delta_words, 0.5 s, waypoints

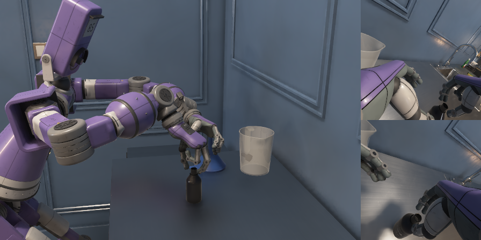R 34 472 1033, 0 100 0, 89 0 -46, 30, tips 15 24 124, 24 69 125, 6 69 126, -10 40 66. L 63 446 1139, -24 45 -86, -96 0 27, 70, tips 15 -4 125, 21 -89 125, 4 -89 125, -12 -90 122. Camera 585, 0 30 95, 100 1 0

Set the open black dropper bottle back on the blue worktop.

R down 11 tipaway 0 open 1t500500500i500500500r500500500 L right 0t500500500i500499500m500500500r500500500
